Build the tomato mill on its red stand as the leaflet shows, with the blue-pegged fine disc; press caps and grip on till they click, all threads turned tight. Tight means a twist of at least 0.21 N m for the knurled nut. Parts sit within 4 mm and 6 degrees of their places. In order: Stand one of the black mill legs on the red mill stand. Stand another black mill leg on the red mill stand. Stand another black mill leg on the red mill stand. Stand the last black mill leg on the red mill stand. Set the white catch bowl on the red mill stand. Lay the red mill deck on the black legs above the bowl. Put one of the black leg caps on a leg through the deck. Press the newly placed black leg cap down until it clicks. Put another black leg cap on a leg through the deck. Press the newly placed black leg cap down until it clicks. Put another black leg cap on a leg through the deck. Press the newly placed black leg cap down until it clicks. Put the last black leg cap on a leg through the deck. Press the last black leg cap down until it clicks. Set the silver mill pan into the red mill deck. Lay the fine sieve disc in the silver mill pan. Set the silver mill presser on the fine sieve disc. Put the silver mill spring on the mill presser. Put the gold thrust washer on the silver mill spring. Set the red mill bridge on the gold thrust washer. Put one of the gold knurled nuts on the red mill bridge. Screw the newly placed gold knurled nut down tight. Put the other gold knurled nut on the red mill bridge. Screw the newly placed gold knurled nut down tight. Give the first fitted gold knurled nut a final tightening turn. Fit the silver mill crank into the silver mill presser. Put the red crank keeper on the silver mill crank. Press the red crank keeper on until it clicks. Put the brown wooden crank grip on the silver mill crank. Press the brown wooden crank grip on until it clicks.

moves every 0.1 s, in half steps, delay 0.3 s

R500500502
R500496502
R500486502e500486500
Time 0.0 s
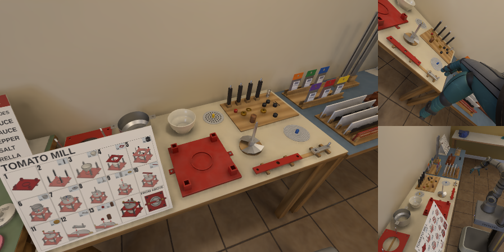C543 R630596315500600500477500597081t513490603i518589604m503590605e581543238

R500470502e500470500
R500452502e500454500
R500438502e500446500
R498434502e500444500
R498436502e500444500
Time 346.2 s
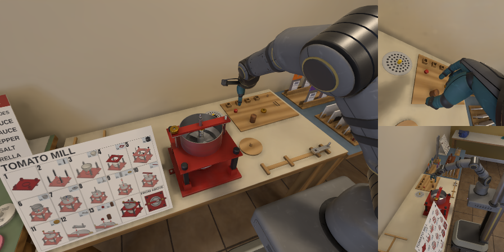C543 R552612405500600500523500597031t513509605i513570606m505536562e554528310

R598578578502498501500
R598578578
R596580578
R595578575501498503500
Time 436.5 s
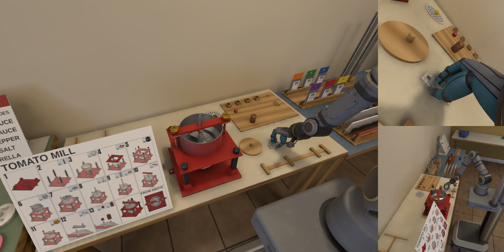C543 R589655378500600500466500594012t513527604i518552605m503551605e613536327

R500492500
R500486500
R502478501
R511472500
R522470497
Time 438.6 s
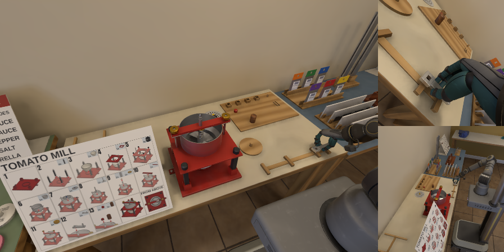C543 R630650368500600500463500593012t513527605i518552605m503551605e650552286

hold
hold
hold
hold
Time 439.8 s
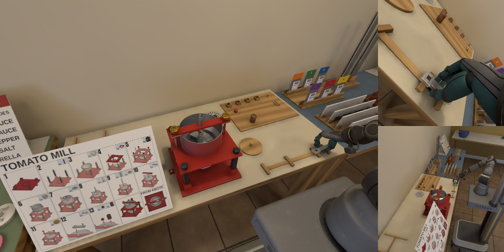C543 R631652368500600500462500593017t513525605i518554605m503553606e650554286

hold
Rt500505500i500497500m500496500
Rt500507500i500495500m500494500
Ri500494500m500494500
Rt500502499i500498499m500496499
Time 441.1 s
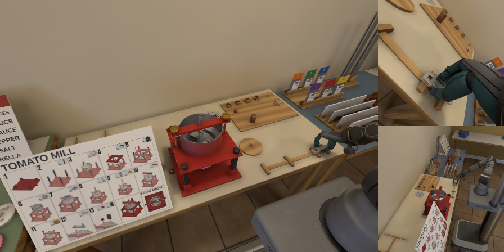C543 R630653368500600500462500593012t513528605i517552605m503552606e650554287

R497484503
R490468505
R476444509
R461428514
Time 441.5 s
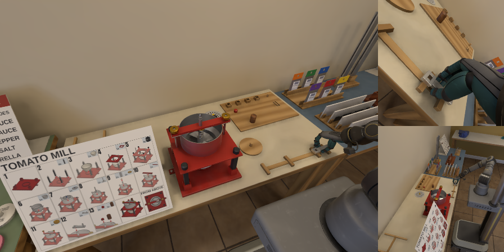C543 R630652368500600500462500593012t513527605i518552605m503551606e650554286

R436418526
R414416536
R394422544
R384428547
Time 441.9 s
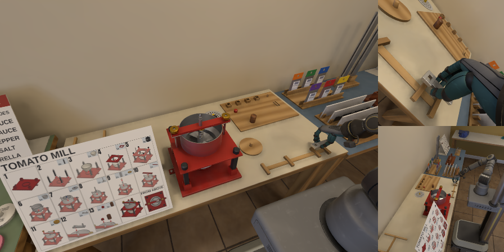C543 R626642370500600500462500593012t513527605i518552605m503551606e647546287

R379432545
R377432544
R376432540
R376432535
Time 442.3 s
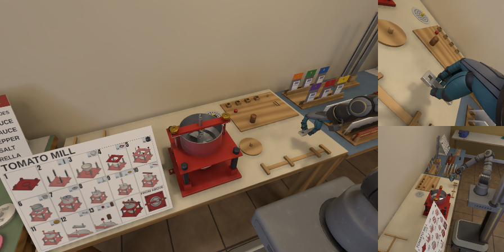C543 R609631377500600500462500593012t513527605i518552605m503551606e635532297

R375430531501500503500
R373430524
R373430517
R373428511
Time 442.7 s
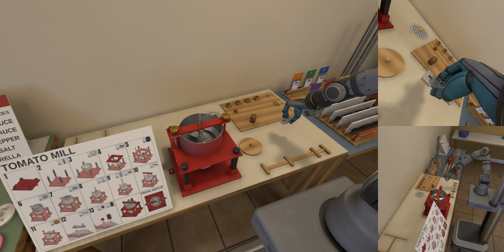C543 R589620383500600500462500593012t513527605i518552605m503551606e620523303

R374428503
R374428497
R376428486499498502500
R376428478
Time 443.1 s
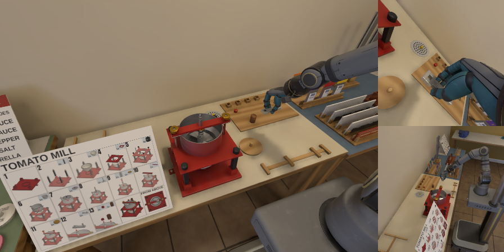C543 R570609386499600500462500593012t513527605i518552605m503551606e607517304

R377428470
R380430462
R379436452e453486471
R382442442e457488472
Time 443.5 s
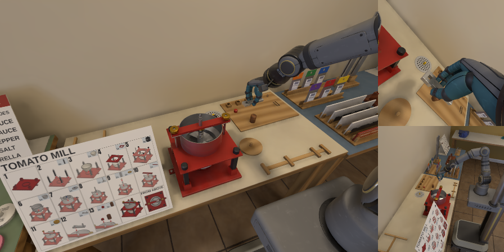C543 R550597384499600500462500592012t513527605i518552605m503551606e597514301

R384454432t500511497m500496499e460492474
R386466425e465494477
R396482422
R410492424
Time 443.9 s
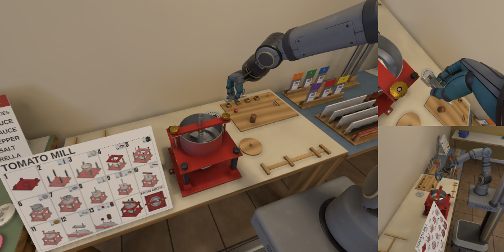C543 R531588376499600500462500592012t513527605i518552605m503551606e589512296

R431500436
R451504451
R472504471
hold
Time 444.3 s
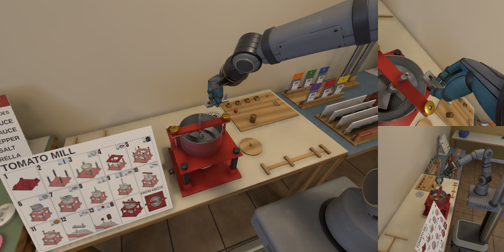C543 R515586364499600500462500592012t512527605i518552605m503551606e585511294

hold
hold
R500498500
hold
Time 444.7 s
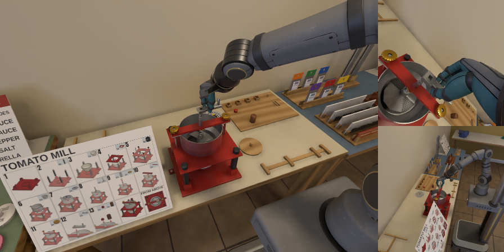C543 R511587360499600500461500592012t512527605i518552605m503551606e584511294

R499502502501500498500
R497510503504502495500
R497518503505504493500
R497522503
R501522504
R502518505
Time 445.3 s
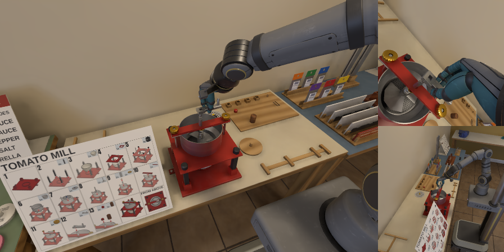C543 R511587360500600501462500592012t512527605i518552605m503551606e584512296

R504514506
R502512505
R503510503
R501508503
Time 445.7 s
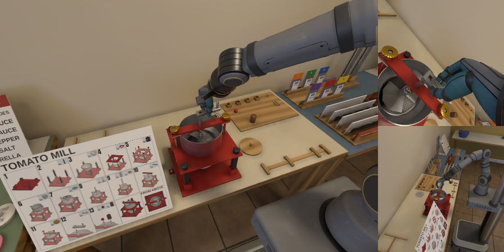C543 R511591361502600502463499593012t512527605i518552605m503551606e583513299

R501504498
R499502497
R499500496
R499500496
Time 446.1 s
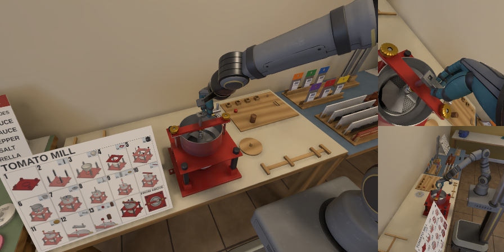C543 R511592361502600502463499593012t512527605i518552605m503551606e583513300

R499500496
hold
R499502497
R501504503500502500500
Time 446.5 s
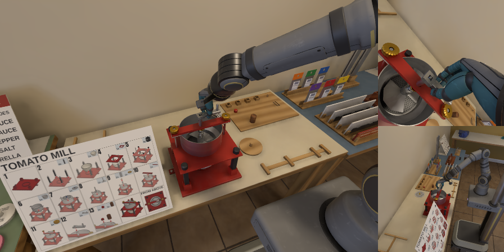C543 R511593361502600502463499593012t512528605i518552605m503551606e583513299

R502506501500510500500
R503508499500524500500
R503506497500528500500
hold
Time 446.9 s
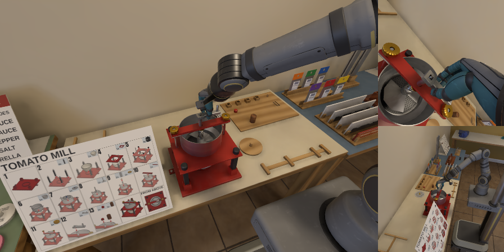C543 R511593360502600502464499593012t512528605i518552605m503552606e583513300

R502502501500504500500
R501502504500484500500
R501502504500478500500
R501500504500482500500
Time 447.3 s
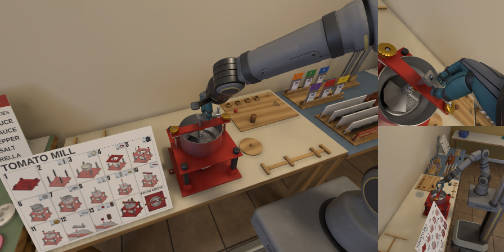C543 R511594360502600502475499597012t512528605i518552605m503552606e582513301

hold
R501500503500496500500
hold
hold
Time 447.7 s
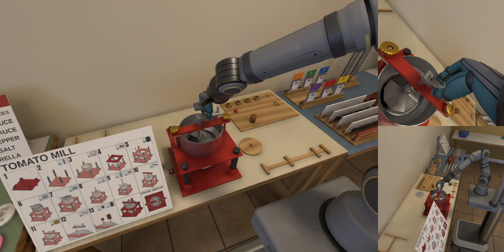C543 R511594360502600502466499594012t512528605i518552605m503552606e582513300

R500498500t501508498i500495499m500496498
Rt500503499i500498499m500499499
Rt500499500i500501500m500501500
Rt500499500i500501500m500502500
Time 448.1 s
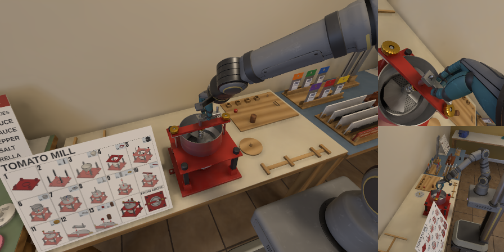C543 R511594361502600502465499594012t512528605i518552605m503552606e583513300

Rt500498500i500502500m500502500
Rt500498500i500502500m500503500
Rt500494500i500506500m500506500
Rt500492500i500508500m500508500
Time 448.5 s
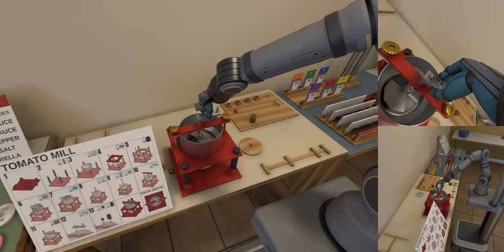C543 R511594360502600502465499594015t512526605i518553606m503553606e583513300

Rt500494499i500505499m500505499
hold
R503498503
hold
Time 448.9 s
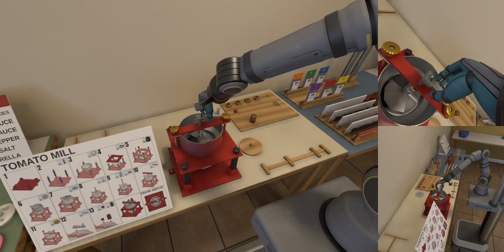C543 R511594360502600502465499594028t512520605i518560606m503560606e582513300

hold
hold
R502500501
hold
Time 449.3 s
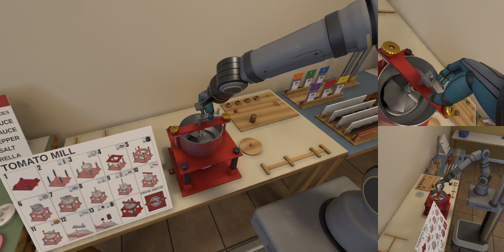C543 R511594361502600502465499594030t512518604i518561605m503561605e583513300

hold
R498482512500498500500
R491464526500496500500
R480456550500492500500e509514541
R473460573499490502500
R467482590499488502500
R467504594499486502500
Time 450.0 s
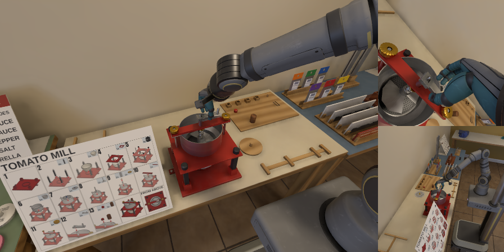C543 R510591363502600502464499593030t512518604i518561605m503561605e583514302

R472520581499488502500
R478524562
R487518538
R493510519500498500500
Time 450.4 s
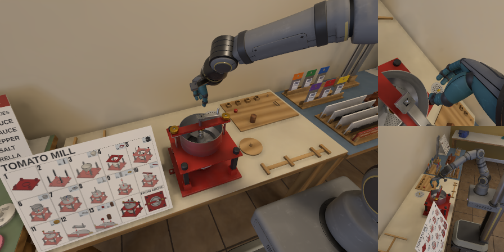C543 R505588376502600501458500591030t512518604i518561605m503561605e583520315

hold
hold
R502498501
hold
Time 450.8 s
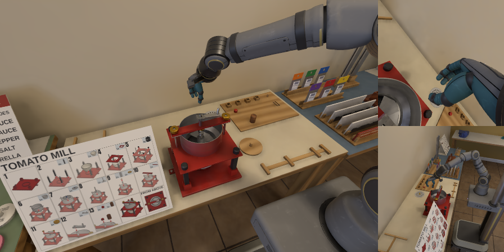C543 R503591382501600501456500590030t512518604i518561605m503561605e581523320

Rt501499501i500501501m501499500
Rt501493501i499508502m501493497
Rt500484502i497518502m501481482
Rt500476499i496521499m501477465
Rt500478498i496520497m501484465
Rm501494478
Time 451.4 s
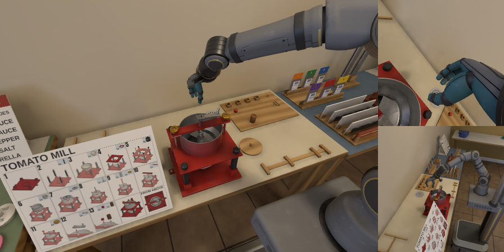C543 R503591382501600501456500590034t513514605i517565606m504556603e581523320

Rm501500490
Rm500500496
Rm500500497
B500499500
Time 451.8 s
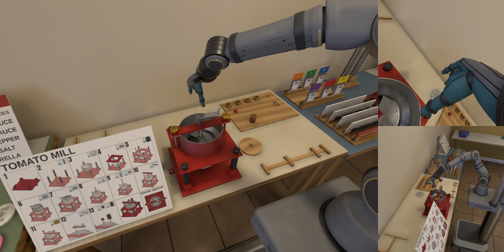C543 R503591382501600501456500590059t513491604i513588604m505536566e581523320

B502492500
B504481500
B507468500
B509456500
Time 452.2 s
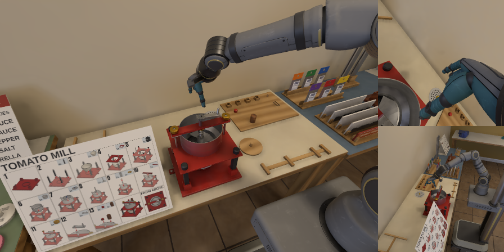C543 R503591382502600501456500590061t513490603i513589604m505536563e582523320

B512447500
B513440500
B514436500
B515434501
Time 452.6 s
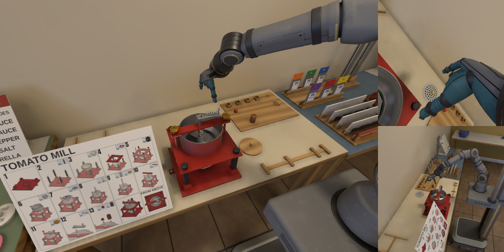C543 R519591391501600501456500590061t513489603i513589604m505536562e597523329

B515434501
B514437500
B512443500
B510451500
